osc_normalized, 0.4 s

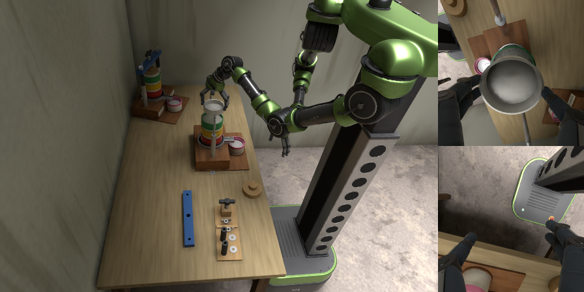R 121 -251 74, 0 0 -100, -38 93 0, 115, tips 0 -67 145, 12 65 147, -12 65 147. L 472 -310 307, 0 0 -100, 94 -34 0, 95, tips 0 57 145, 12 -55 147, -12 -55 146. Base. Camera 612 874 1135, -11 -73 -68, -99 10 6

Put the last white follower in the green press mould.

[0.000, 0.000, 0.000, 0.000, 0.000, 0.000, -0.83, 0.000, 0.000, 0.000, 0.000, 0.000, 0.000, 0.000, 0.000, 0.000, -0.002, 0.001, 0.004, 0.002, 0.003, -0.011, -0.28, 0.000, 0.000, 0.000, 0.000, 0.000, 0.000, 0.000, 0.000, 0.000, 0.000, 0.000, 0.000]
